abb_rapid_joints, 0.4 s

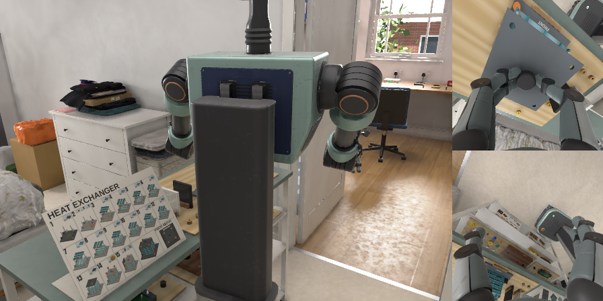R joints 36 -10 77 -9 -113 148, 583 -168 226, -1 0 -100, -83 -56 1, 126, tips 0 -80 143, 12 78 144, -12 79 144. L joints 26 23 83 22 -110 18, 535 389 198, 0 0 -100, -94 -35 0, 22, tips 0 19 145, 12 -19 146, -12 -21 147. Torso joints 917. Base. Camera -807 -329 759, 84 42 -33, 43 -90 -3
T_ROB_R: MoveAbsJ [35.6,-9.6,77.2,-8.7,-113.2,148.2], vmax, fine, tool0;
T_ROB_R: g_MoveTo 126.1;
T_ROB_R: Set_thumb [0.0,-79.9,142.7];
T_ROB_R: Set_index [11.5,78.5,143.9];
T_ROB_R: Set_middle [-11.5,78.8,143.9];
T_ROB_L: MoveAbsJ [25.8,23.0,83.5,22.0,-109.6,17.6], vmax, fine, tool0;
T_ROB_L: g_MoveTo 21.8;
T_ROB_L: Set_thumb [0.0,19.0,144.8];
T_ROB_L: Set_index [11.5,-18.6,145.9];
T_ROB_L: Set_middle [-11.5,-21.0,146.6];
Set_torso [916.8];
Set_base [0.0,0.0,0.0];

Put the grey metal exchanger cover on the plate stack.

T_ROB_R: MoveAbsJ [35.5,-9.6,77.4,-8.7,-113.3,148.2], vmax, fine, tool0;
T_ROB_R: Set_thumb [0.0,-79.0,143.0];
T_ROB_R: Set_index [11.5,78.8,143.7];
T_ROB_R: Set_middle [-11.5,79.1,143.7];
T_ROB_L: MoveAbsJ [25.7,19.7,82.4,18.7,-108.2,17.6], vmax, fine, tool0;
T_ROB_L: g_MoveTo 7.3;
T_ROB_L: Set_thumb [0.0,-1.9,135.5];
T_ROB_L: Set_index [11.5,-4.2,140.5];
T_ROB_L: Set_middle [-11.5,-2.5,140.2];
Set_base [0.1,-0.1,0.0];
